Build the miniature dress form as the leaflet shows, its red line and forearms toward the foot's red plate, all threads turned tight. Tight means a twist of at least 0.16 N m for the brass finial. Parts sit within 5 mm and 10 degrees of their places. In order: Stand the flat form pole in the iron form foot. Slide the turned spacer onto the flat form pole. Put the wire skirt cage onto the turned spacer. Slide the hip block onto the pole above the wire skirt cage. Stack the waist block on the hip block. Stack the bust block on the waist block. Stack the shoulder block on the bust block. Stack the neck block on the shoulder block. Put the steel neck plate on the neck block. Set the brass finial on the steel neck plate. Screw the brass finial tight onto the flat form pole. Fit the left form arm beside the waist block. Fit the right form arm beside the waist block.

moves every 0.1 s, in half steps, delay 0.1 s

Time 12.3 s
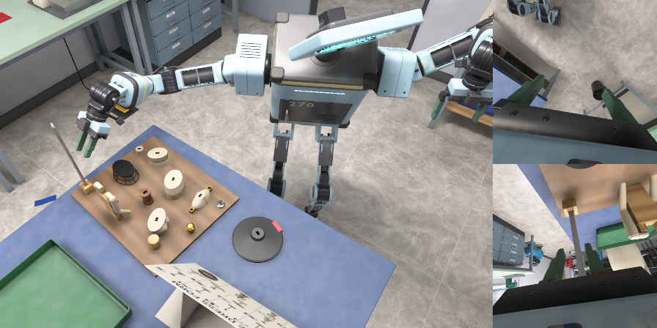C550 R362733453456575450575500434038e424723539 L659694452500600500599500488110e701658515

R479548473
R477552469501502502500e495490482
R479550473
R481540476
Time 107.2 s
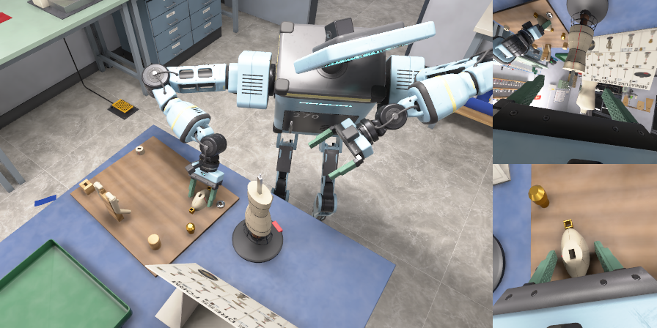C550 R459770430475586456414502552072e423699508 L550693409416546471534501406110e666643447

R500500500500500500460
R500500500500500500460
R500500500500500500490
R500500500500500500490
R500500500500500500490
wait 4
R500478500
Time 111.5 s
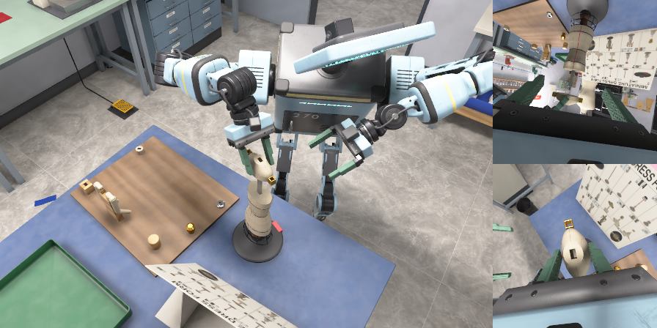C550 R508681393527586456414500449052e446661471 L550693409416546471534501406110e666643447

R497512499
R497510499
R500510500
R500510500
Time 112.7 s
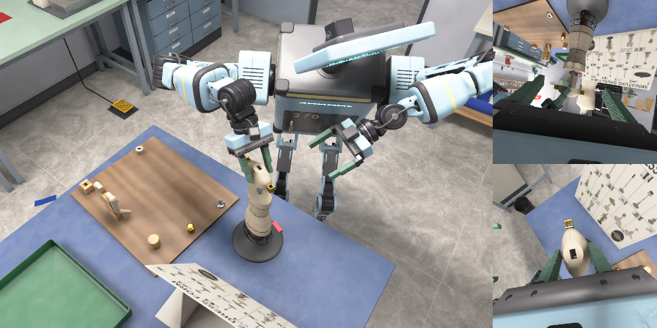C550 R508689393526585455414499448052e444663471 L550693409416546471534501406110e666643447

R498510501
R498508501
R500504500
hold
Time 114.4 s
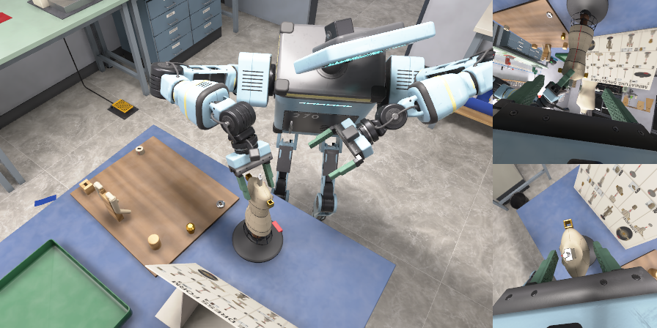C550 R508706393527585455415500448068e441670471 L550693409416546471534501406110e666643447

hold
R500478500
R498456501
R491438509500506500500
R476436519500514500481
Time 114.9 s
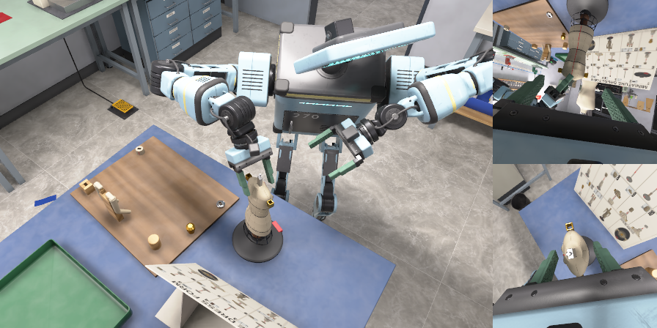C550 R508700393527585455415499448068e441669471 L550693409416546471534501406110e666643447

R443460543500530500500
R412490566501546502500e456514572
R399506579501556502500e450528582
R396508583500558500500e455534584
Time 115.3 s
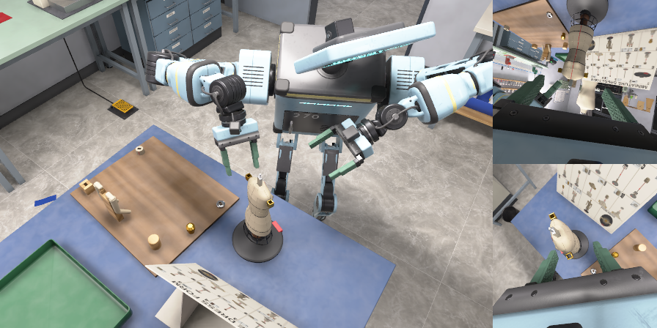C550 R494693404515585450404500472068e436667481 L550693409416546471534501406110e666643447

R396514583500558500500e460542584
R396520583501558502500e464552579
R397526584501558502500e471560574
R397532584501558502500
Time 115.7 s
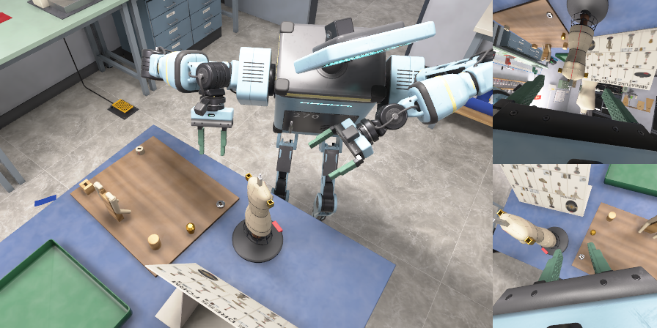C550 R473697422494585448401501514049e428676499 L550693409416546471534501406110e666643447

R397538584501558502500
R401544583498556501500
R404550581496556502500
R405556583497556504500
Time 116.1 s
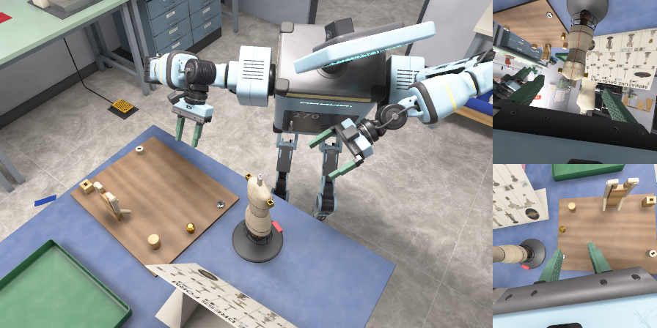C550 R454704437476585453412502548049e423693515 L550693409416546471534501406110e666643447

R407560582500554504500
R411562580500552504500e520576578
R412568577498552505500e529556591
R414572578497550506500e539532601
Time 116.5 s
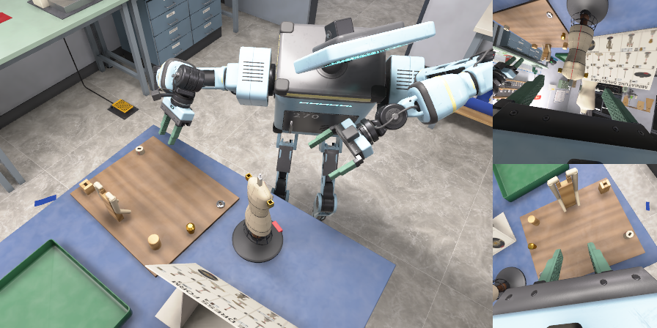C550 R432718456456583466442502581049e426712530 L550693409416546471534501406110e666643447

R418576576497548506500e543504606
R419576573497548508500e542486595
R417578574498548510500e540492578
R420578573498546510500
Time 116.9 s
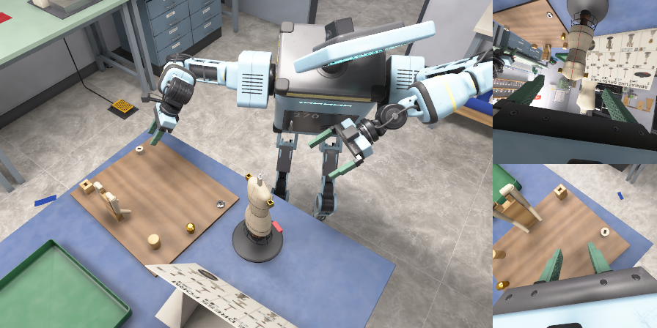C550 R414735473443580483474502597049e434715552 L550693410416546471534501406110e666643446

R428574569500542509500
R438564559499538507500
R453548544501528506500
R468532530500518504500
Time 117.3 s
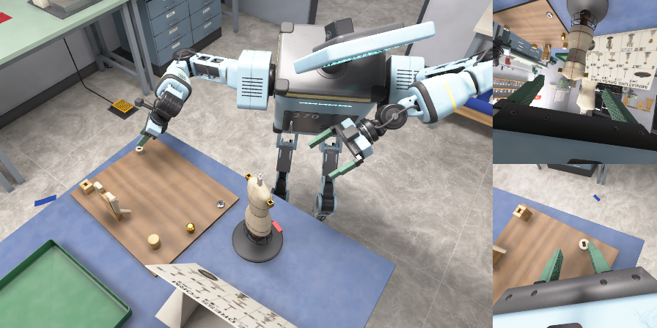C550 R400749486437577501504502600049e441716561 L550693409416546471534501406110e666643447

R486516516499510503500
hold
R500500500
hold
R497504499
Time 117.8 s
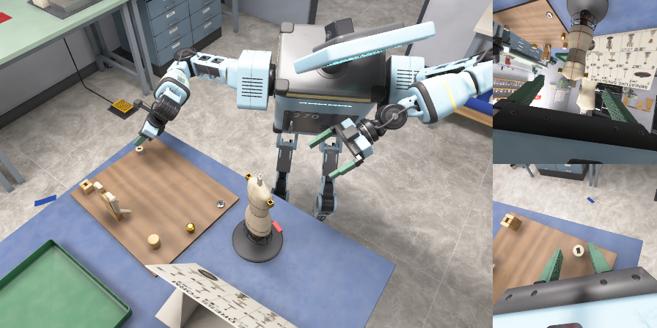C550 R397752489436576505510503599049e442717563 L550693409416546471534501406110e666643447

R494522501
R488542504
R484556504
R484560504
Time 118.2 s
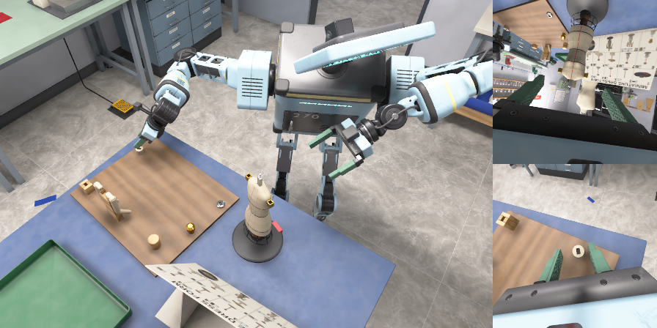C550 R396757489436576505510502599049e442717563 L550693409416546471534501406110e666643447

R486554503
R489542501
R493524499
hold
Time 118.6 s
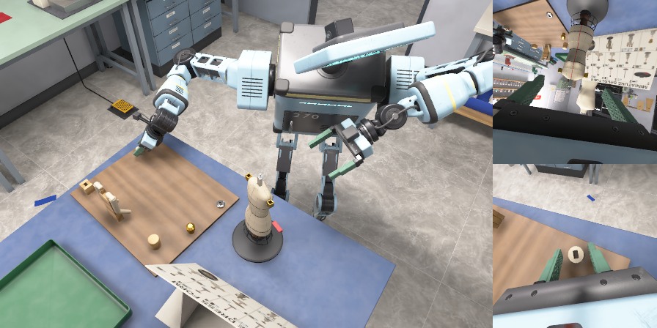C550 R393769490436576505510502599049e442718562 L550693409416546471534501406110e666643447

hold
R502500499502500499493
hold
R500500500500500500493
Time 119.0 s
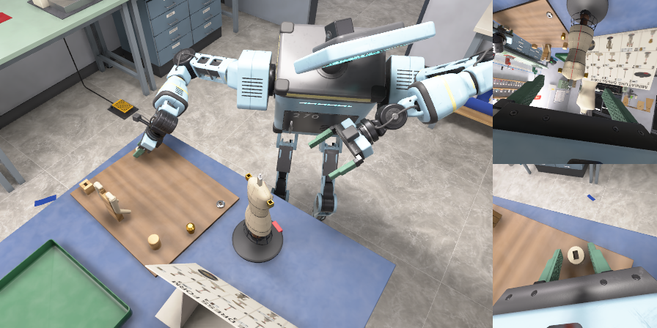C550 R393770490436576505510502600045e442718562 L550693409416546471534501406110e666643447

R500500500500500500493
R500500500500500500493
R500500500500500500493
R500500500500500500493
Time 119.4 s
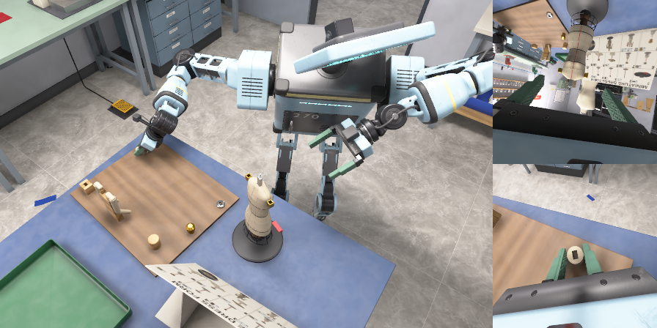C550 R393770490436577505510502600031e442718562 L550693409416546471534501406110e666643447

hold
hold
R500500500500500500493
R500500500500500500504
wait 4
R500478500
R501454497500498500500
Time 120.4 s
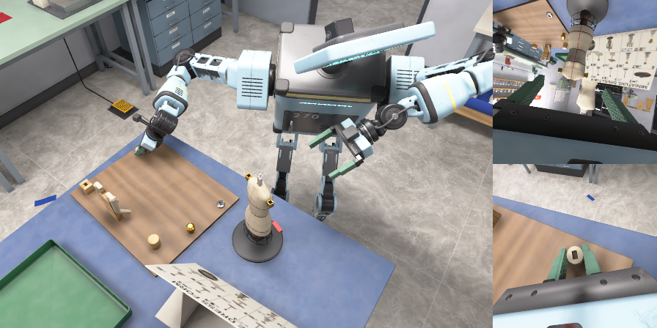C550 R393769490436577505510502600028e442718562 L550693409416546471534501406110e666643447

R506426490500496500500
R515406477500490500500
R532406448500476500500
R549420421500462500500
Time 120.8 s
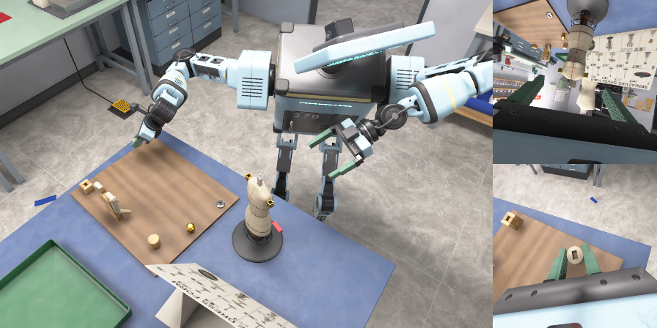C550 R395752486435576501504502600028e441717562 L550693409416546471534501406110e666643447

R559430404500454500500
R563436400500452500500
R565438399500452500500
R567438398500452500500
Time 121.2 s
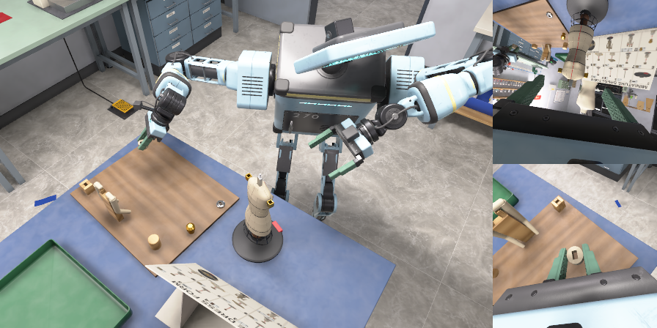C550 R407737466438576480471502596028e435714553 L550693409416546471534501406110e666643447

R568438400500450500500
R569438402500450500500
R572436404499452498500
R576436407499452498500
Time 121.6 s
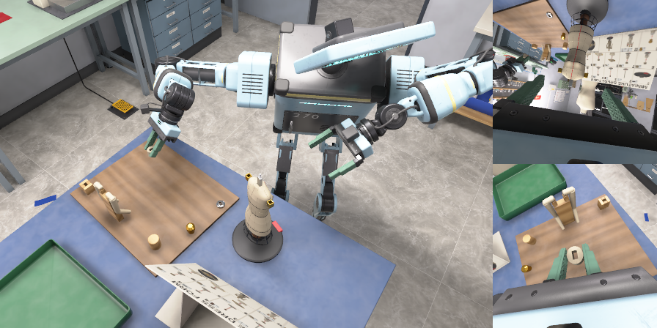C550 R420725447447576461442501581028e427708537 L550693409416546470534501406110e666643447

R583436412500450500500
R587436417498450501500
R591436424498450501500
R597436430500450500500
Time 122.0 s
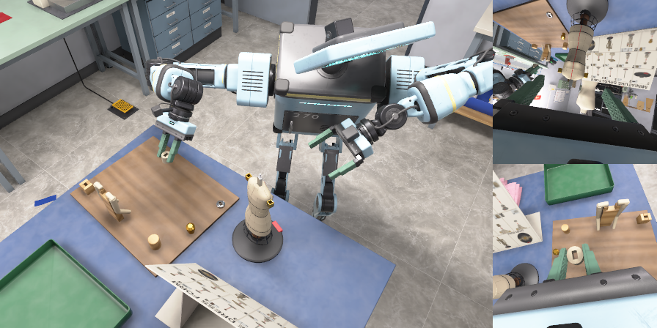C550 R440709426467575443414501551028e423699520 L550693409416546470534501406110e666643447

R601436434500450500500
R604436440499450498500e511452425
R609436446499450498500
R609440450499452498500
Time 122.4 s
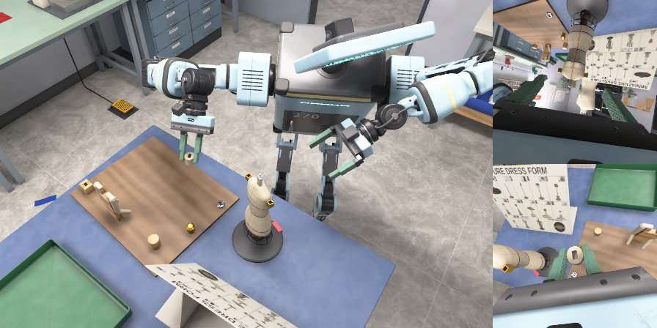C550 R462695412489575435401500517028e424688504 L550693409416546470534501406110e666643447

R609438453498452501500
R611438454500452500500e533454424
R611438454500452500500e540458421
R609440455499452498500e547458422
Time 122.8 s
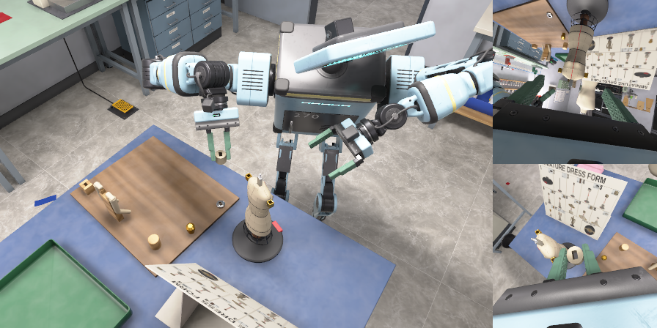C550 R486681402512575436402500481028e430677488 L550693409416546470534501406110e666643447

R603446460499454498500e547464431
R593460466499460498500
R562498477497472499500
R529534487498486501500
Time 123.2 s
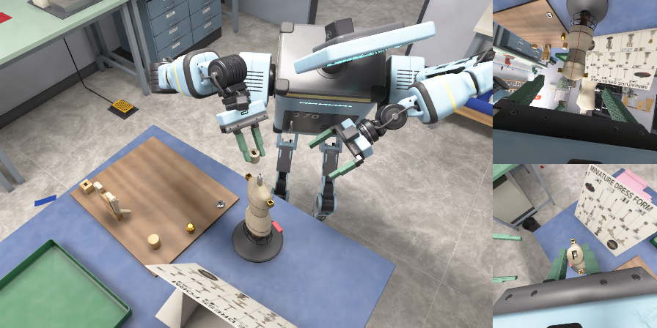C550 R507671394532575442413499451028e441669472 L550693409416546470534501406110e666643447

R507544496
R500532500
R498518501
hold
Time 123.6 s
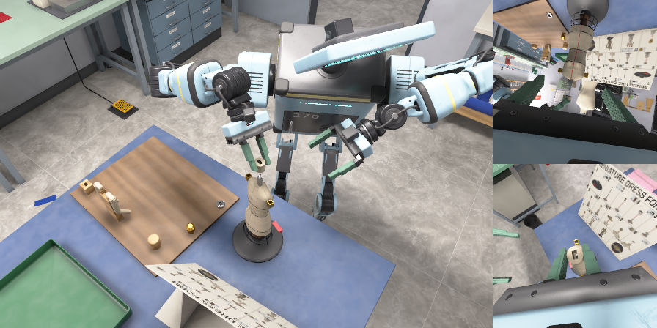C550 R509679393533575443414499448028e440671471 L549693409416546471534501406110e666643447

R500502500
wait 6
R500502500
R502506499
R502510499
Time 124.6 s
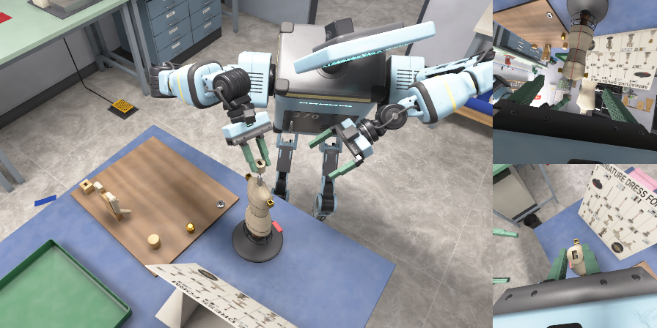C550 R509680393533575443414499448028e440672471 L550693409416546471534501406110e666643447

R500512500
R499512498
R501510497498502501500
R502510499
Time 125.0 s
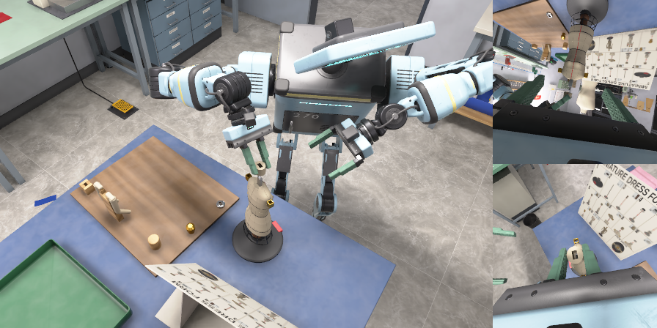C550 R509682393533575443414499448028e440672471 L550693409416546471534501406110e666643447

R501512502
R500512500
R500512500
R500512500
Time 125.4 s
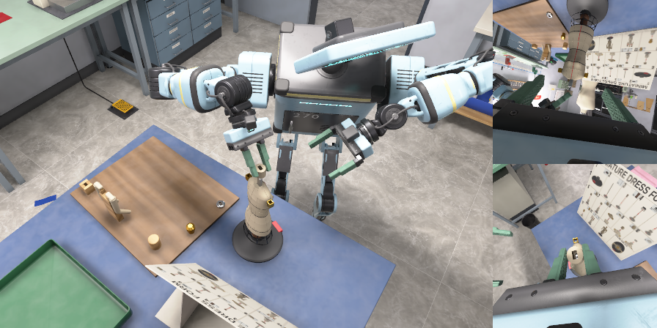C550 R509684393532575442414498449028e439673471 L550693409416546471534501406110e666643447

R500512500
R500512500e498510496
R500512500
R500510500
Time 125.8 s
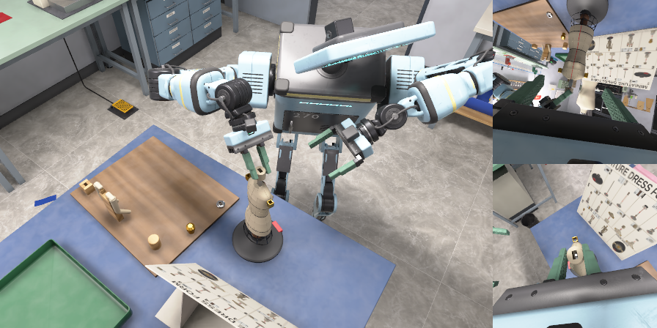C550 R509687393532575442414498449028e439675471 L550693409416546471534501406110e666643447

R500510500
R500508500
hold
hold
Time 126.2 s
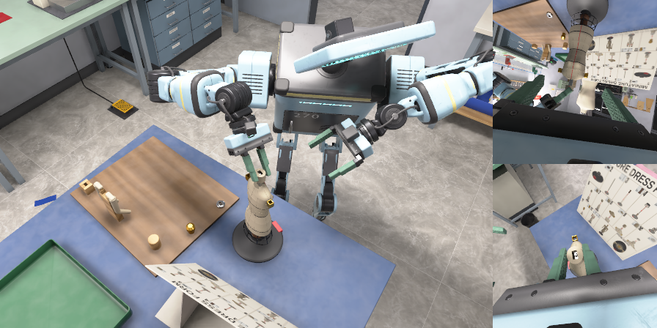C550 R509689393532575442414498449028e438676471 L550693409416546471534501406110e666643446

hold
R500514500
R500528500
R497530499
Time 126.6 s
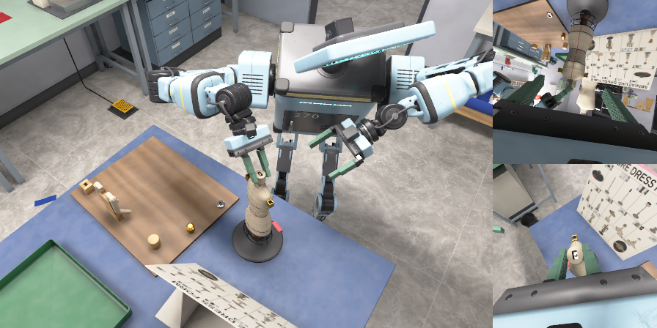C550 R509691393532575442414498449028e438676471 L550693409416546471534501406110e666643447

R500522500500500500516
R500512500
hold
hold
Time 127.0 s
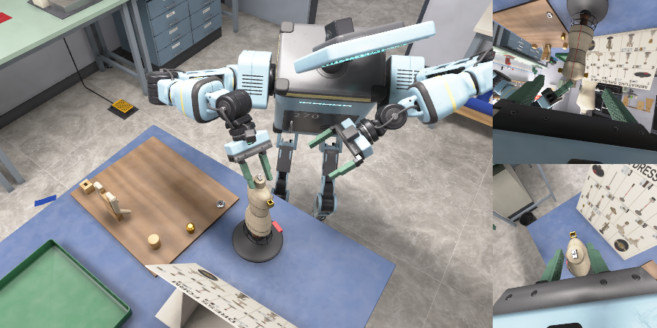C550 R509695392532575442414498449044e437678472 L550693409416546471534501406110e666643447

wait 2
R500480500
R499460503501500502500
R493444508504500503500e511480494
R481444521512502505505
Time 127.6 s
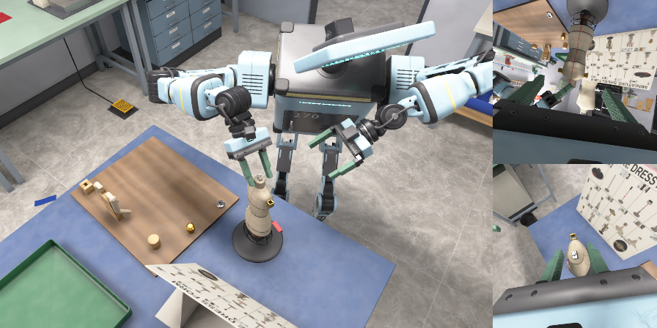C550 R509691393532575442414498449044e438676472 L549693409416546471534501406110e666643446

R456488545524506512500
R436538567534508518500
R430576570537508519500
R435594565536506517500e475532526
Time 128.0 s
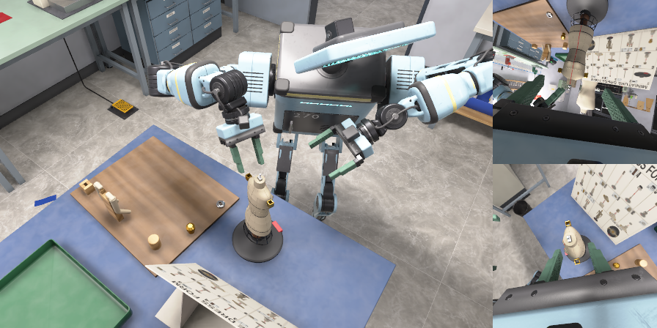C550 R501688401524586454412499452049e437673475 L550693409416546471534501406110e666643447

R445606555531504516500
R453612549527502513500
R460614545524502512500
R463614542522502511500e481542521
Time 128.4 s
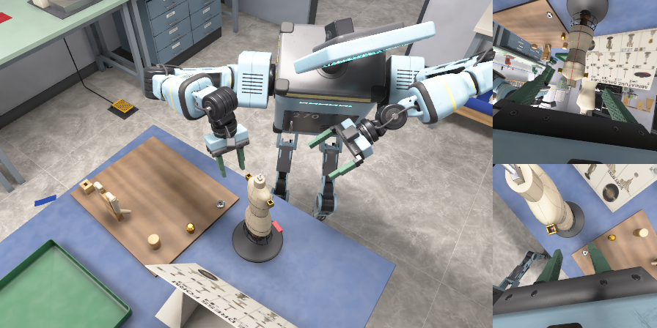C550 R489711414512596474411500455049e432680481 L550693409416546471534501406110e666643447

R466614538521502510500e484544517
R466616535520500508500e488540515
R471606531515500508500e489534514
R474594527513500507500
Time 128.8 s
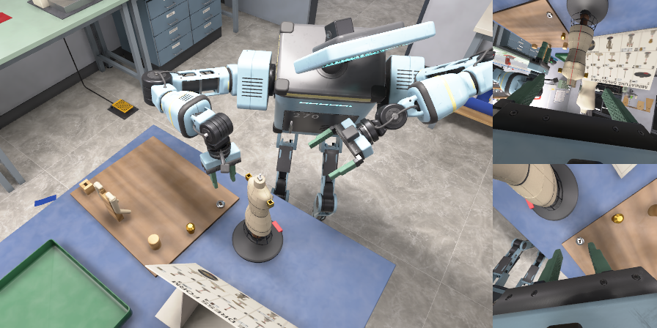C550 R481736422505599490410500456049e429689485 L550693409416546471534501406110e666643447

R481570521510502506500
R488548515509502504500
R495524507
hold
